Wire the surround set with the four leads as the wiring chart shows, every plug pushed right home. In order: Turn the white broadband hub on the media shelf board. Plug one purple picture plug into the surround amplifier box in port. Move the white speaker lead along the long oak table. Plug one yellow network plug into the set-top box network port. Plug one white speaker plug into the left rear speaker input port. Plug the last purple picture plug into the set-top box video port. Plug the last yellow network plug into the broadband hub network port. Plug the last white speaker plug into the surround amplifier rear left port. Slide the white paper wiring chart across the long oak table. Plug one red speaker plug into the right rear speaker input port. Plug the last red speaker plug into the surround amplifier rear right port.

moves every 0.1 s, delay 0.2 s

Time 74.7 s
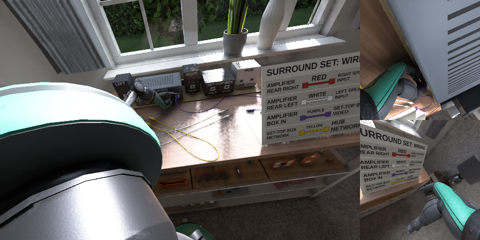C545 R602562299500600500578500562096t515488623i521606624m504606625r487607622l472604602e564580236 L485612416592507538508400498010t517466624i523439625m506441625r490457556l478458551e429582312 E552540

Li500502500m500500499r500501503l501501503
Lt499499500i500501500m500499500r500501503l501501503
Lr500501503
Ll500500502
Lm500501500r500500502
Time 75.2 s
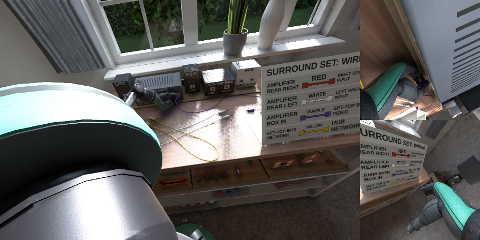C545 R602561299500600500578500562096t515488623i521606624m504606625r487607622l472604602e564580236 L485612415592507538508400498012t516467625i524439626m506440625r490459560l479460555e429582311 E552540

Lt499494498i499503499m500503499l500500501
Lt500488496i499506498m500505498r500500499l500500499
L500499501t501482493i498509497m499508497r500500497l500500498
Lt502477491i498512496m499511496
L500499502t502474489i498513495m499512494r500500497l501499498
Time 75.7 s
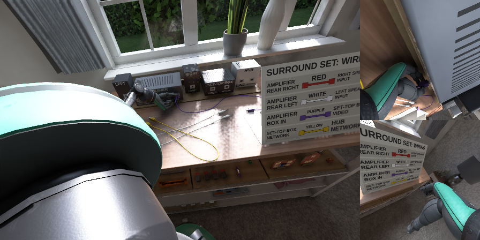C545 R602561299500600500578500562096t515488623i521606624m504606625r487607622l472604602e564580236 L485612415592507538508400498009t516464624i523440625m506441625r490459561l478460555e429582312 E552540

L500499503r500499497l501499498
L500498505t503473488i498514495m500513494l501499498
L500497506t504469485i498516494m500514493r500499498l500499498
L500496506t506466482i497517492m499516492
L501495507t506465481i497518492m498517491r500499498
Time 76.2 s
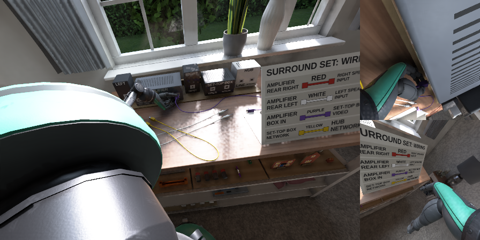C544 R602561299500600500578500562096t515488623i521606624m504606625r487607622l472604602e564580236 L485612416592507537509400499008t514464624i523441625m507441624r490458558l479459552e429582313 E552540

L500495508l500500499
L500495508
L499495509
L499495510
hold
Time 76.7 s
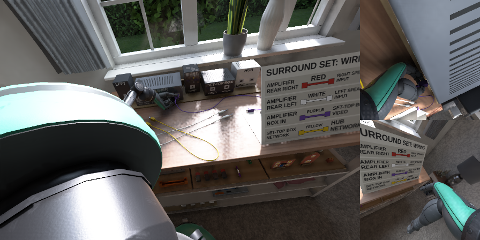C544 R602561299500600500578500562096t515488623i521606624m504606625r487607622l472604602e564580237 L485612417593508537509400500007t514463623i524440625m508441624r490457556l478458551e430581314 E552540

L500495510
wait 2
L500496508
L500496506
L500497503
L500498500
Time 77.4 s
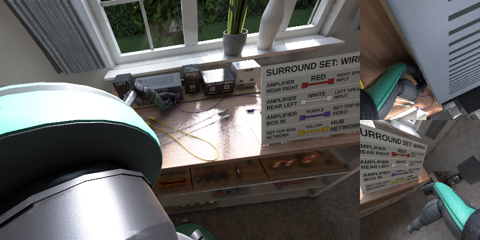C544 R602561299500600500578500562096t515488623i521606624m504606625r487607622l472604602e564580237 L485612417593508537509400500007t513463623i524440625m508440625r490457556l478458551e430581314 E552540

L500499498
L500499498t505469484i497517493m497516492
L500499499500500502500t503475489i497513495m497513494
L499498499500500503500t501483494i498509497m498509497
L499498499500500505500t501494498i500503499m500503499
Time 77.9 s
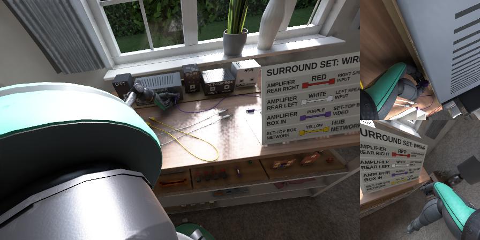C545 R602562299500600500578500562096t515488623i521606624m504606625r487607622l472604602e564580236 L485612415592507538509400499008t515463623i524440625m507440625r490457556l478458551e429582312 E552540

L499499499500500506500t500500499i501500500m501500500
L496498498500500505500t500501500i500499500m501499500
L492497495t500501500i500499500m501498500
L489495488t500501499i500498499m501498499
L489494481t500505500i500496499m501496499r500501502l500501501e486500483
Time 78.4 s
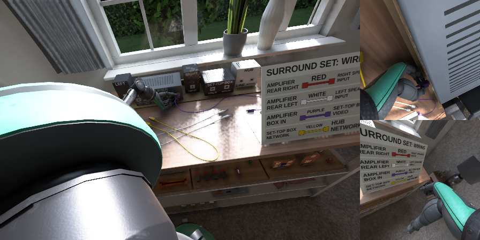C545 R602562299500600500578500562096t515488623i521606624m504606625r487607622l472604602e564580236 L484612415591515538517401499013t515466624i524438626m507439625r490457556l478458551e427581312 E552540

L491492474i500497500m499497500
L495490470t500504501r500502506l500501504
L497492472r500501504
L498493479i499501500r500502504l501501506
L499496489r500500505
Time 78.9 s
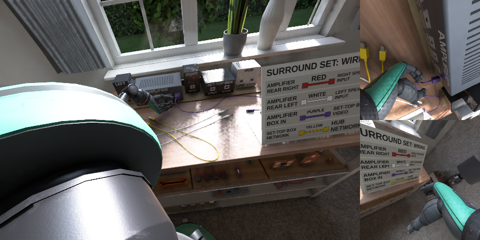C544 R602562299500600500578500562096t515488623i521606624m504606625r487607622l472604602e564580236 L479608403591516538517402499021t515471624i524434625m507435625r490459560l478460554e421581302 E552540

Ll501501504
L500500500r500500502
Lr500500501
hold
L500501503
L501502507500500499500m499500500
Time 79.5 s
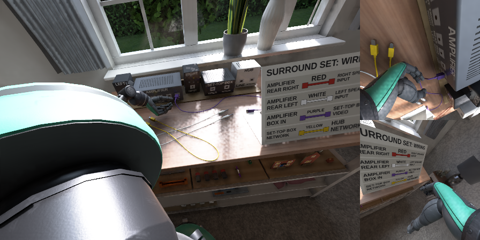C544 R602562299500600500578500562096t515488623i521606624m504606625r487607622l472604602e564580236 L479607399591515538517401499021t515471624i524435625m507435625r490460566l479461560e419582297 E552540

L501504513500500498500
L501506517500500497500
L502507520500500496500
L502507522500500496500
L504507520500500497500
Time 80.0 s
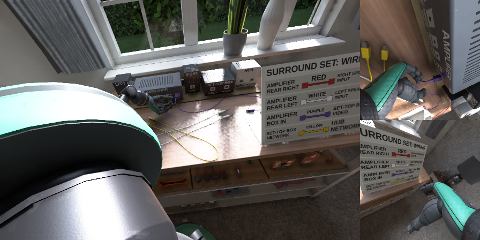C544 R602562299500600500578500562096t515488623i521606624m504606625r487607622l472604602e564580236 L479609404592513537514401499021t515471624i524435625m506435625r490460566l479461560e421582301 E552540

L506505517500499498500
L509504512500499499500
L510502508
L508501505
L506500502500500500500
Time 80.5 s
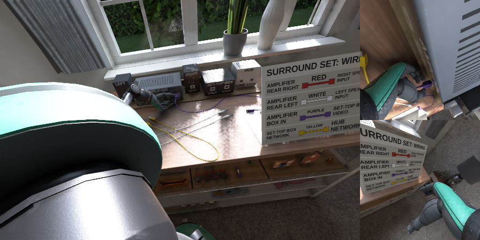C544 R602562299500600500578500562096t515488623i521606624m504606625r487607622l472604602e564580236 L482612413592508538509400499021t515471624i524435625m506435625r490460566l479461560e427582310 E552540

hold
hold
hold
Lt500496500i500504500m500504500
hold
Lt500496500i500505500m500504500
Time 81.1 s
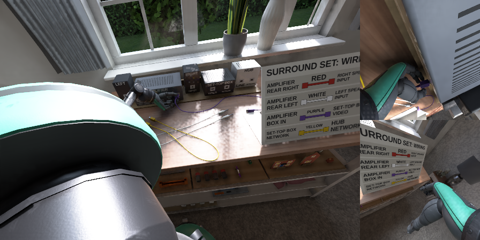C544 R602562299500600500578500562096t515488623i521606624m504606625r487607622l472604602e564580236 L485612415592508538509400499019t515470624i524436625m506436625r490460566l479461560e429582311 E552540

Lt500497500i500505500m500504500
Lt500497500i501500500m500504500
Lt500501500i500499500m500505500
Lt500494499i499505499m500502499
Lt502479492i498513496m500509495r500500498l500500498
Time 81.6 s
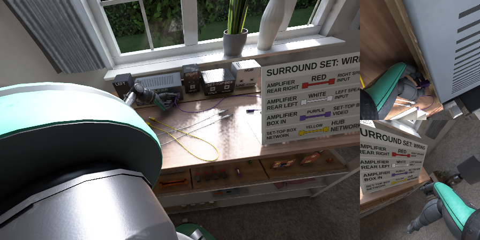C544 R602562299500600500578500562096t515488623i521606624m504606625r487607622l472604602e564580236 L485612415592508538509400499012t515467624i524439626m506441626r490460566l479461560e429582311 E552540

Lt503471487i497516494m499512493r500500497
Lt503473488l501500497
Li497516494m499512494r500500497
Lr500500497l501499497
Lt503474489
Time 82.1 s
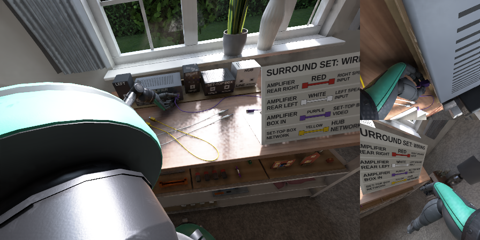C544 R602562299500600500578500562096t515488623i521606624m504606625r487607622l472604602e564580236 L485612415592508538509400499008t515464624i524441626m505443624r491460563l479461557e429582311 E552540

L500499502r500500497l500500498
L500499503t503471486i496518492m500514493l500500498
L500498504t504467483i496520491m500515492r499499497l500500498
L501498505t505464481i496522490m501517491l500499498
L501497505
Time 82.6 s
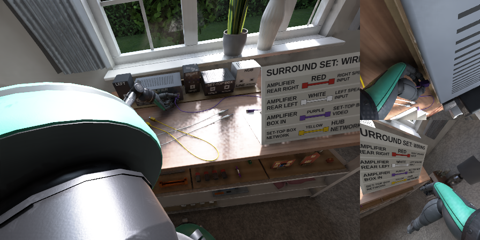C544 R602562299500600500578500562096t515488623i521606624m504606625r487607622l472604602e564580236 L485612415592508537509400499006t514464623i523441626m503444624r490460558l479460553e429582312 E552540

L501495505m503513493r500499499l500499499
L501494506t507466482l500499499
L500494506
L499493508i494524490m502515492r500499499
L498493509
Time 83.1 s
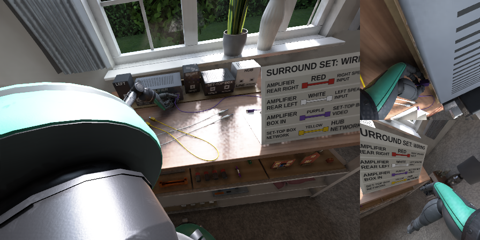C544 R602561299500600500578500562096t515488623i521606624m504606625r487607622l472604602e564580237 L485612415593508537509400500003t515460622i526439626m504446623r490459557l478459551e429582313 E552540

L498494509
L498497509
hold
L499498509
L499498510
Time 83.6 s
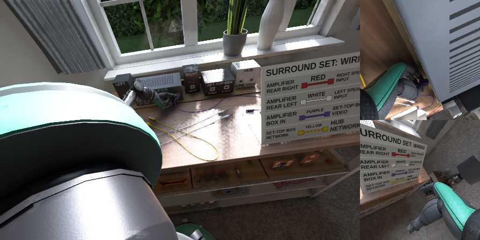C544 R602561299500600501578500562096t515488623i521606624m504606625r487607622l472604602e564580237 L485611416593508537509400500003t514460622i521437626m501446623r490458556l478459551e429581314 E552540

L500497510
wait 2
L500497508
L500497505
L500498502
L500499499
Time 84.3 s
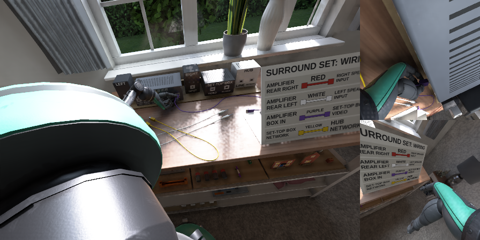C544 R602561299500600500578500562096t515488623i521606624m504606625r487607622l472604602e564580237 L485611416593509537509400500003t514460622i521437626m501446623r490458556l478459551e429581314 E552540

L500500498
L500500497t505468483i499524490m503514492r499499500
L500499498501500501500t504475489i499522492m503510495r500500501l500501501
L499498499500500503500t500492498i501511497m502502499r500502506l501501503
L498498501500500505500t498509501i501499499m501490501r500503506l501502507
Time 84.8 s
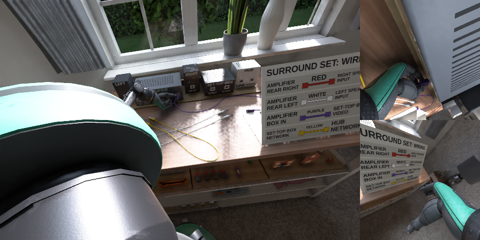C545 R602562299500600500578500562096t515488623i521606624m504606625r487607622l472604602e564580236 L485611414592508538509400499003t516460623i521438626m503447623r490458556l478459551e428582311 E552540

L498498501500500506500t497506501i501504498m501493501r500501507l500501504
L495498500t497513501i501499498m501487502
L491498497500500503500t499508501m502488502r500499503l500500502
L488496491t500504500m502489501r500500502l501501503
L488494483m501499500l500500502
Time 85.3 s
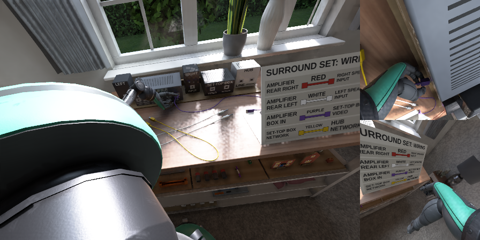C544 R602562299500600500578500562096t515488623i521606624m504606625r487607622l472604602e564580236 L485611414592514537516401499015t515468624i524434626m505440624r490460564l478461557e427581312 E552540

L491492475i499500500m500503500l500500501
L494490470e485503473
L496491473e487502476
L498494480e492502482
L499497490e497501490
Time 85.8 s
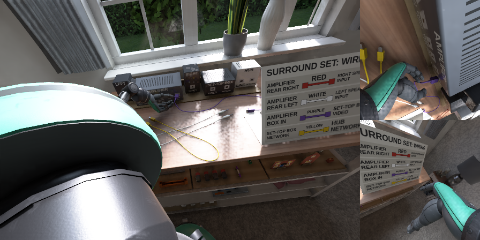C544 R602562299500600500578500562096t515488623i521606624m504606625r487607622l472604602e564580236 L479608404591516538518402499022t515472624i524435625m507434625r490460566l478461559e421581302 E552540

Le499500497
hold
hold
L501500503500501499500
L501502507
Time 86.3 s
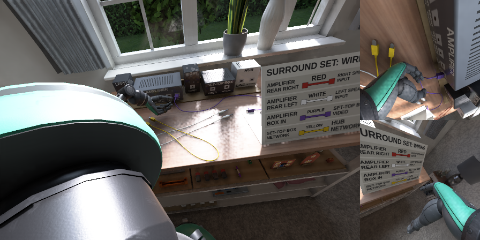C545 R602561299500600500578500562096t515488623i521606624m504606625r487607622l472604602e564580236 L479606399591516538517402499022t515472624i523435625m507434625r490460566l478461559e419582298 E552540

L501505512500503498500
L501506518500505497500
L501508521500505497500
L501508522500505497500
L502508522500505497500
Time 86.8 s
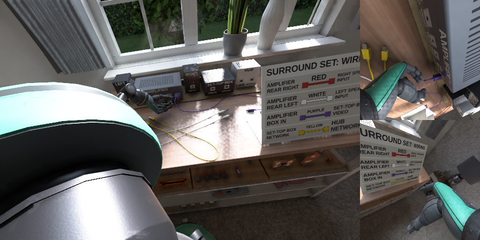C544 R602561299500600500578500562096t515488623i521606624m504606625r487607622l472604602e564580236 L479608404593513533514401499022t515472624i523435625m507434625r490460566l478461559e421581303 E552540

L502507521500505498500
L504506517500504498500
L507504513
L510502508500501500500
L511501504
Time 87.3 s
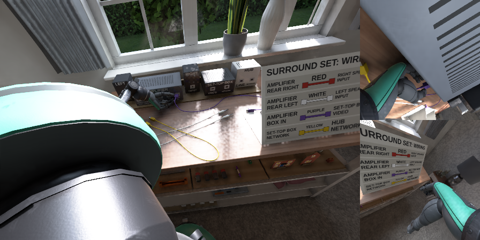C545 R602561299500600500578500562096t515488623i521606624m504606625r487607622l472604602e564580236 L481612414597508524508400497022t515472624i523435625m507434625r490460566l478461559e428578316 E552540

L509500502
L505500501
L502500501
hold
hold
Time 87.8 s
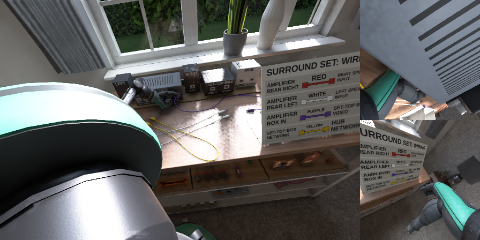C545 R602561299500600500578500562096t515488623i521606624m504606625r487607622l472604602e564580236 L485612417597508523508400497022t515472624i523435625m507434625r490460566l478461559e432578319 E552540

hold
Lt500496501i500503501m500505500
hold
Lt500495500i500504500m500506500
Lt500498500i500506500m500506500
Li500506500m500506500
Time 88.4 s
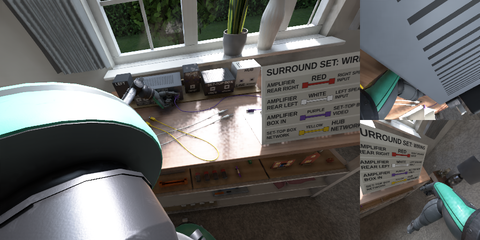C545 R602561299500600500578500562096t515488623i521606624m504606625r487607622l472604602e564580236 L485612417597508523508400497015t515468625i523438626m507439626r490460566l478461559e432578320 E552540

Li500506500m499501500
Lt500496499i500502499m499502499
Lt501489497i499504498m499504498r500500499l501500499
Lt502483494i499507497m500508496r500500497l501500497
Lt502480493i498509497m500509496
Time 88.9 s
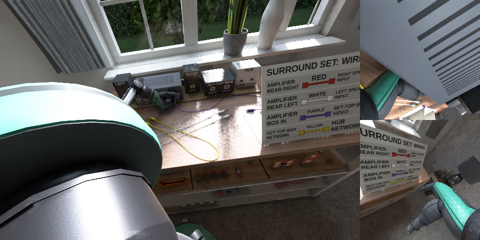C545 R602561299500600500578500562096t515488623i521606624m504606625r487607622l472604602e564580236 L485613417597508523508400497011t515468625i524442626m506442626r490460566l478461559e432578319 E552540

Lr500500497l501500497
Lm499509496r500500497
Lr500500497l500499498
L500500499500498500500r500500497l500500498
L501500498500495500500
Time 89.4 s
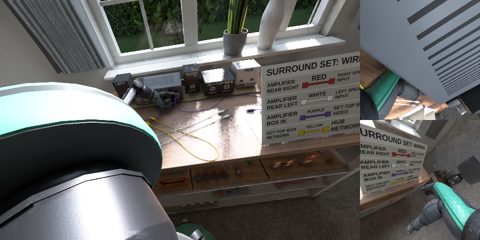C545 R602561299500600500578500562096t515488623i521606624m504606625r487607622l472604602e564580236 L485612417597508523508400497009t515467624i523442626m506443625r490460561l479461555e432578319 E552540

L501499498501492500500t502482494r500499497l500499498
L501499497501490500500
L502499497501489500500
L502499497501489500500t501482494r499499498l500499499
L502499497501489500500
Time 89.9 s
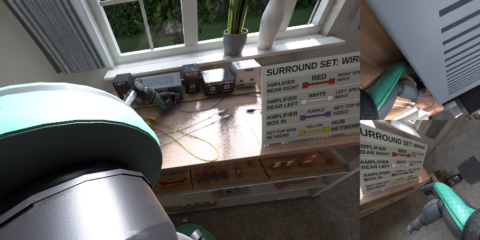C545 R602561299500600500578500562096t515488623i521606624m504606625r487607622l472604602e564580236 L486612417593508536509400498009t515467624i523442626m506443625r490459558l479459552e430580315 E552540

L501499497501490500500
L501499498500493500500i499510496r500498499
L500499499500497500500
hold
hold
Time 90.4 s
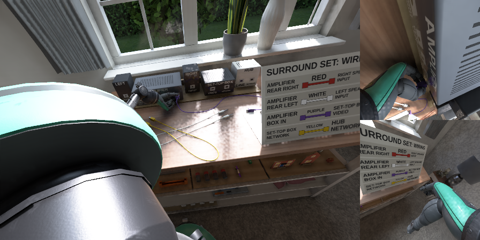C545 R602561299500600500578500562096t515488623i521606624m504606625r487607622l472604602e564580236 L486612416586508550510400499009t515467624i524442626m506443625r490457556l478459551e428584308 E552540

L499498501t502472488i497514494m499513493r500500501
L499497502t504462481i496520491m499518490
L499497503t505461480
L498496505m500519490r500500499
L498494507
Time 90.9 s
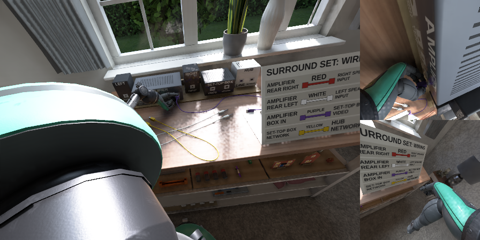C545 R602561299500600500578500562096t515488623i521606624m504606625r487607622l472604602e564580236 L487613416586508550510400499007t515466624i528444625m504444625r490457557l478459551e428584309 E552540

L498493508
Li491519491
L498493508t505461479i492517492m500519489
hold
hold
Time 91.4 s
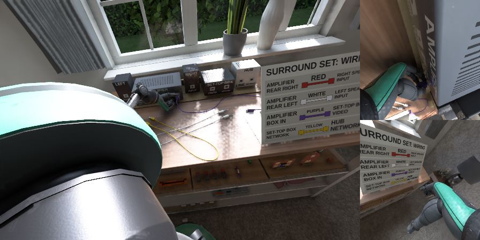C544 R602561299500600500578500562096t515488623i521606624m504606625r487607622l472604602e564580236 L486613417587509549510400500007t515466624i528444625m505444625r490457556l478459551e428583310 E552540

Lt505462480i494520491
L498495506
L498496505501498499500e498497502
L498496504499497498500
L499496503498496498500
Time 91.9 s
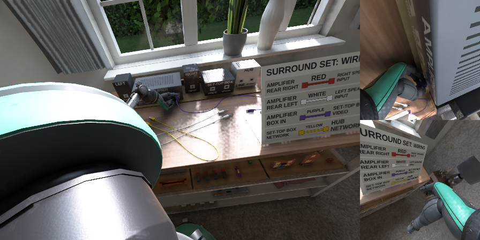C544 R602561299500600500578500562096t515488623i521606624m504606625r487607622l472604602e564580236 L486612417586508550510400500007t515465624i526442625m506443625r490457556l478459551e428583310 E552540

L499497502497496498500
L499498501497496498500
L499499500497496498500
L499499500497497498500
L499500499497497498500
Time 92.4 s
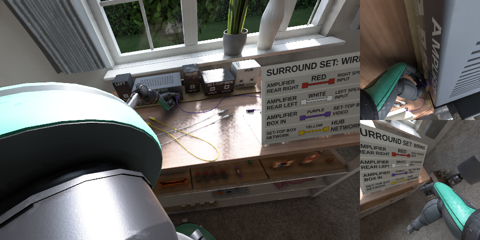C544 R602562299500600500578500562096t515488623i521606624m504606625r487607622l472604602e564580236 L487612417583509554506400507007t515465624i526443625m506443625r490457556l478459551e428583309 E552540

L498500499498498498500i494518492
hold
hold
L499500501
L499499503
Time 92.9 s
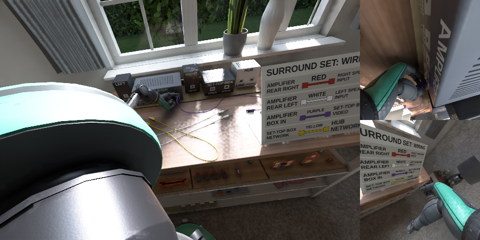C544 R602562299500600500578500562096t515488623i521606624m504606625r487607622l472604602e564580236 L487612417582508556503401510007t515465624i525443625m506443625r490457556l478459551e428583309 E552540

L498499504
L498500505
L499499505
L499499506
L499498506m498521488
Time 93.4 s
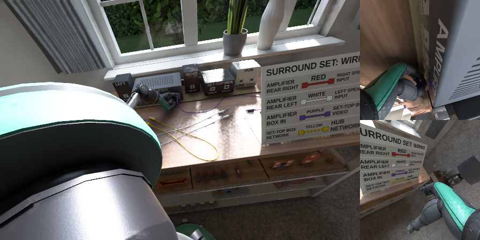C544 R602561299500600500578500562096t515488623i521606624m504606625r487607622l472604602e564580237 L487612418583509556503401510007t513465624i525443625m506442626r490457556l478459551e428583310 E552540

L499497506
L498497507
hold
L498497507501499500500
L498497508t508463480m497522487
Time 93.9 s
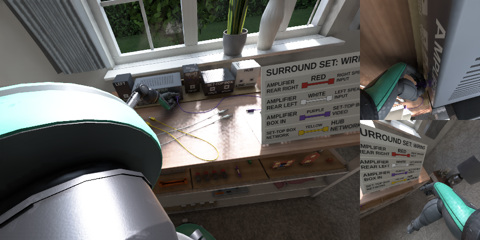C544 R602561299500600500578500562096t515488623i521606624m504606625r487607622l472604602e564580237 L487612418583509555504401511007t513465624i525443625m507442626r490457556l478459551e428583311 E552540

hold
Lt507462480i495519491m498520489
hold
hold
hold
hold
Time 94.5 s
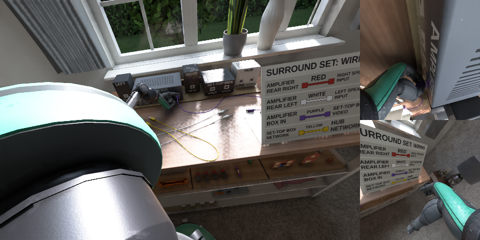C544 R602561299500600500578500562096t515488623i521606624m504606625r487607622l472604602e564580236 L486612419582509556504401511007t511465624i520442625m503442625r490457556l478459551e429582311 E552540

L500499505
L500499506
L500498507
hold
L500498508
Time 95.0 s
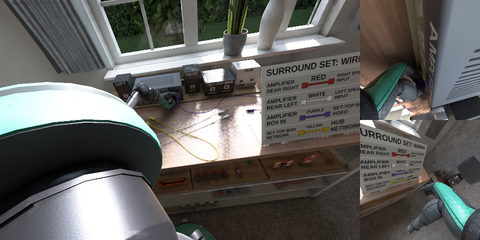C544 R602561299500600500578500562096t515488623i521606624m504606625r487607622l472604602e564580237 L487612419582509556504401511007t511465624i520442625m503442625r490457556l478459551e429582312 E552540

L500497508
L499497508
L499497509
hold
L499497509
hold
L500497509
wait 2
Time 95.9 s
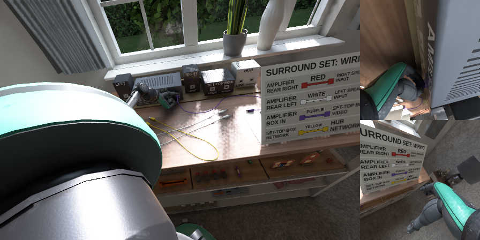C544 R602561299500600500578500562096t515488623i521606624m504606625r487607622l472604602e564580237 L486612420583510555504401511007t510464623i519442625m503442626r490457556l478459551e429582313 E552540

L500498508
L500498506
L500498503
L499498500
L499499498
L500499497t508465483i500519492m502519490
L500499497500500501500t506472488i501515494m502515493
L499499498500500502500t504480493i500511496m502511495
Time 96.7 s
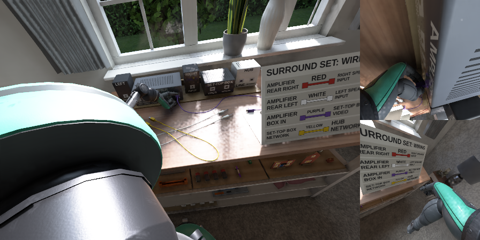C545 R602562299500600500578500562096t515488623i521606624m504606625r487607622l472604602e564580236 L486612418582509556504401510007t512465624i520442625m503442626r490457556l478459551e428583310 E552540

L499498499500500504500t500493498i499504499m500504499
L499498500500500505500t498500500i498500500m499500500
L498498499500500505500t499500500i498500500m499499500
L497498497500500504500t499501499i499499499m499499499
L493497493t500501499i499499499m499499499
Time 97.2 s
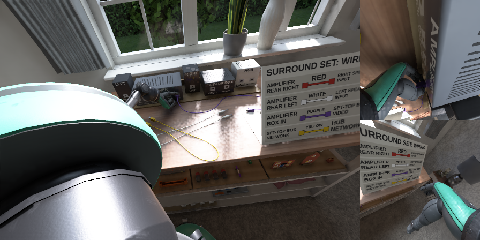C545 R602562299500600500578500562096t515488623i521606624m504606625r487607622l472604602e564580236 L486612418582513556509401510010t513466624i521441626m504441626r490457556l478459551e428582311 E552540

L489495488t500505499i500496499m499495499r500500501l500500501
L489492481t501505500i501494499m501494499r500500503
L491489477t502504501i503495500m502495500r500501503l501502505
L494490478t502501501i503499500m502499500r500502506l500501503
L497492483m502501500r500502505
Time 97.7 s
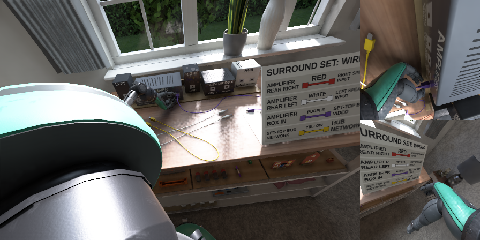C545 R602562299500600500578500562096t515488623i521606624m504606625r487607622l472604602e564580236 L483610413581516557512401511020t512471623i520436625m503435625r490457557l478459552e424582306 E552540

L499496491i501501500r500500503l501502503
Lt501500500r500500502l501502503
Lr500500502
Ll500500501
L500498500t500502500i500498500m500498500r500500502l500499501
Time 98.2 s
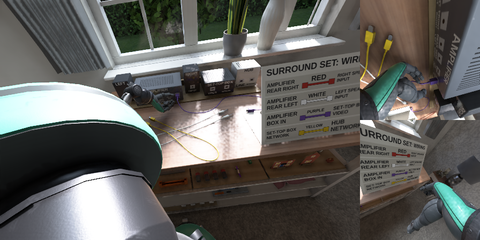C545 R602561299500600500578500562096t515488623i521606624m504606625r487607622l472604602e564580236 L481607406581516557512401511022t515472624i523434625m506435625r490459565l479462558e421582300 E552540

L500492500
L501485500t500503500i500497500m500497500l500499501e495494504
L501475500
L500468500
L500470500m500499500
L500480500
